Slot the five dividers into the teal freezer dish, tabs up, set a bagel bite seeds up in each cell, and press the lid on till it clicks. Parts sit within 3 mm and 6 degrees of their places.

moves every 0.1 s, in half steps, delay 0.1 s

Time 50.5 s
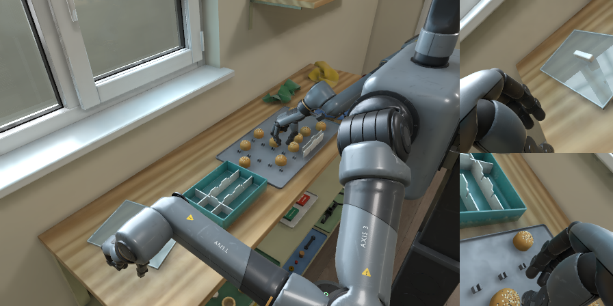C536 R551671510497600499402497518015t516532623i525563625m506562624r487540567e658591522 L444657362500600500577500436029t517476623i526430625m506430624r487460567e543621311

R582502574500536497500
R580502576500536497500
R577502573500534497500
R573502568500532497500
R562502560500528497500
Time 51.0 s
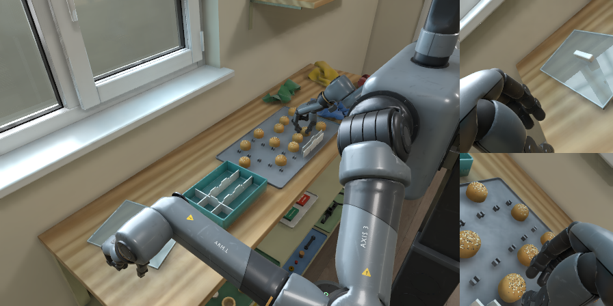C536 R572672529499600500412499548015t516532623i525563625m506562624r487540567e669576517 L444657361500600500577500436029t517476623i526430625m506430624r487460567e543621311

R554504551500524497500
R541506538500518497500
R530510526501514499500
R517506515500508500500
R506502506
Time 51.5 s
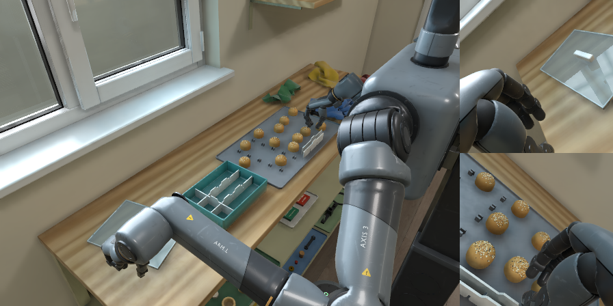C536 R581673538500600500421500561015t516532623i525563625m506562624r487540567e671570515 L444657361500600500577500436029t517476623i526430625m506430624r487460567e543621311

hold
hold
R502516496500502500500t501501500i500498499m500498500
R502532493500506500500t501504500i500496499r500500499e500528506
R503538494t500501500i500498499r500499500
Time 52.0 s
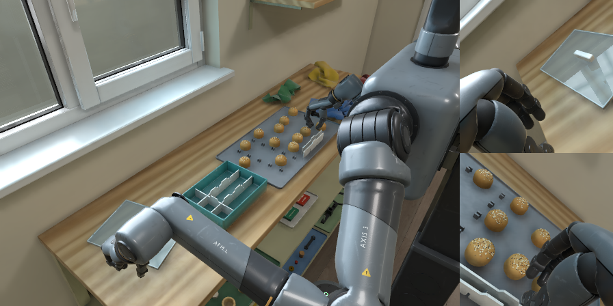C536 R582677538500600500422500563012t517533623i525561624m506561624r487540567e671573515 L444657361500600500577500436029t517476623i526430625m506430624r487460567e543621311

R500534497t500504499i500497499m500498499r500500499
R501532499t500499500i500501500m500500501r500500501
R500522500i500501501m500500501
R500510500
R500502500
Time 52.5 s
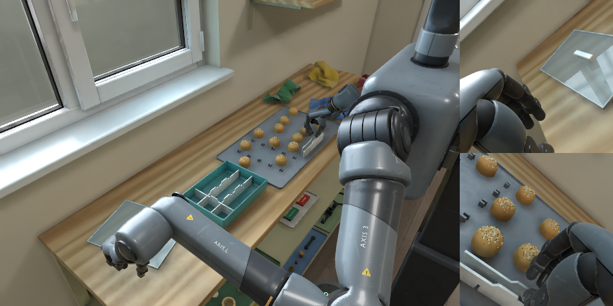C536 R582683538500600500422500563011t517533623i525561625m506560625r487540567e671580516 L444657361500600500577500436029t517476623i526430625m506430624r487460567e543621311

R500500500
Rr500500499
hold
R501502501
hold
R500502503
R497502503
R496502504
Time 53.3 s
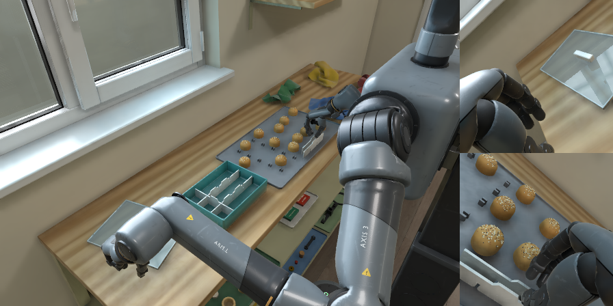C536 R582684538500600500422500563011t517533623i525561625m506560625r487540566e671580516 L444657361500600500577500436029t517476623i526430625m506430624r487460567e543621311

R496502504
R497504503
R497504503
R496502501
R494500503
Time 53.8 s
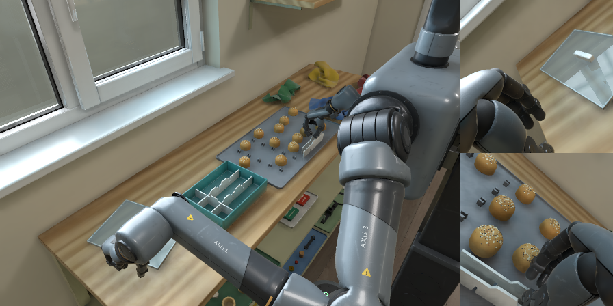C536 R581685539500600500422500563011t517533623i525561625m506560625r487540566e670582516 L444657361500600500577500436029t517476623i526430625m506430624r487460567e543621311

R496502504
R497504503
R497504503
R497506503
R496506504
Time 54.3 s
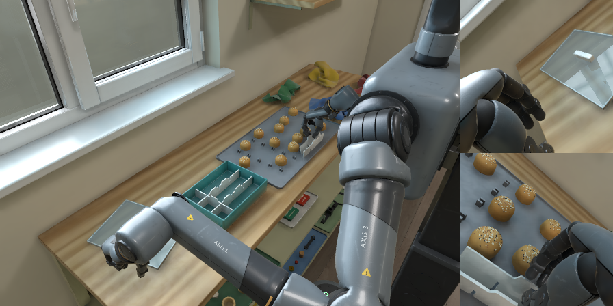C536 R580686540500600500422500563011t517533623i525561625m506560625r487540566e670583516 L444657361500600500577500436029t517476623i526430625m506430624r487460567e543621311

R496506504
R497504503
R500502500
hold
hold
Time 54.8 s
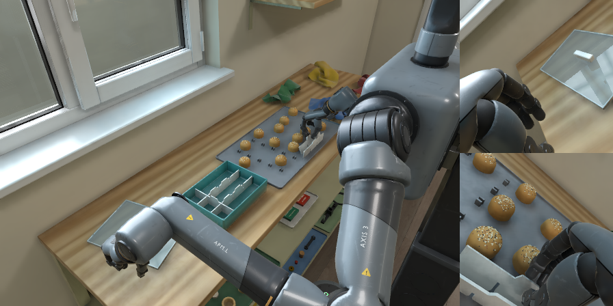C536 R579687540500600500422500563011t517533623i525561625m506560625r487540566e670585516 L444657361500600500577500436029t517476623i526430625m506430624r487460567e543621311

Rt500502501i500496500m500496500
Rt500504501i499494500m500494500
Rm500494499
Rt500506499i499494499m500494499
R500496500t500505499m500498499
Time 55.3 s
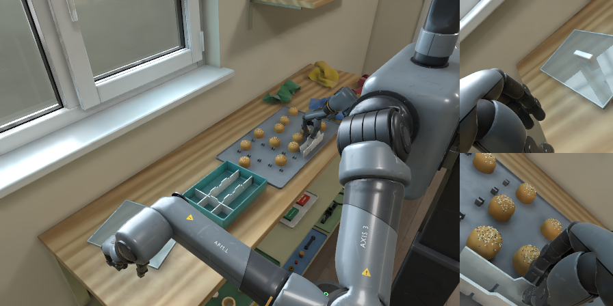C536 R579687540500600500422500563003t517536624i524555625m506555625r487540566e670585516 L444657361500600500577500436029t517476623i526430625m506430624r487460567e543621311

R500480500t501509497i500496498m500497498r500500499
R500458500t502516494i499494497m500494496r500500497
R496434496500498500500t502521492i499491497m500492496
R488420490500494500500t502519492i499491496m500492496r500500497
R465430469500482500500t502518493i499490496r500500497
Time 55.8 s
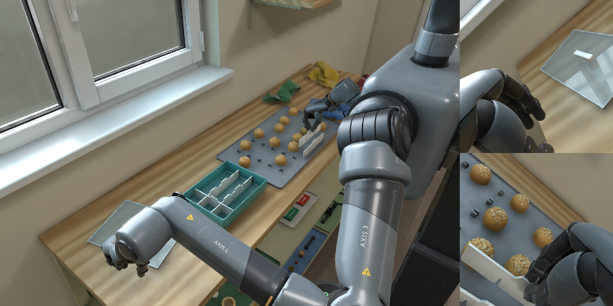C536 R579676540500600500422500562000t517539623i524554625m506553624r487540564e670577516 L444657362500600500577500436029t517476623i526430625m506430624r487460567e543621311

R443454449501468501500
R432476437501462501500r500500497
R427490434501462501500
R425498433500462503500r500500497
R427500432500462503500
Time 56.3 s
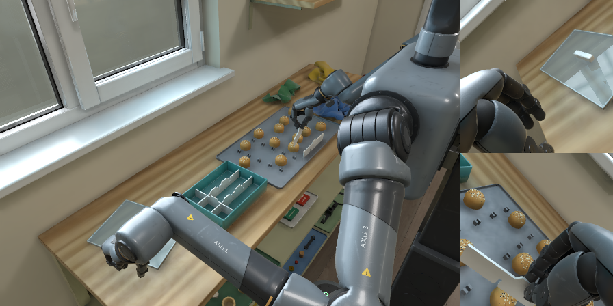C536 R561667523498600501406498533000t517539623i524554624m506553624r487540559e665580520 L444657362500600500577500436029t517476623i526430625m506430624r487460567e543621311

R427498432500462503500
R425498430500462503500r500501499
R425500433500462503500
R425500433501462501500
R427498432500462503500r500501499e423528521
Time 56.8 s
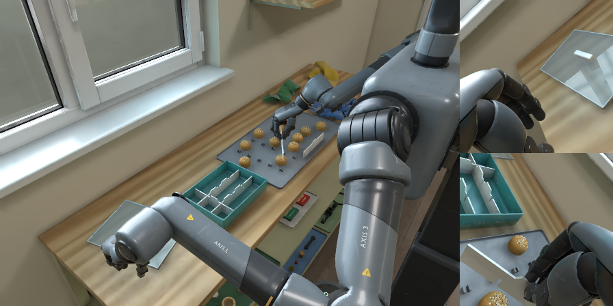C536 R541668505497600500400497498000t517539623i524554624m506553624r487541557e650593525 L444657362500600500577500436029t517476623i526430625m506430624r487460567e544621311

R427498432499462501500
R425498433499462501500
R427500432500462503500
R428500433500462503500
R428498433499462501500
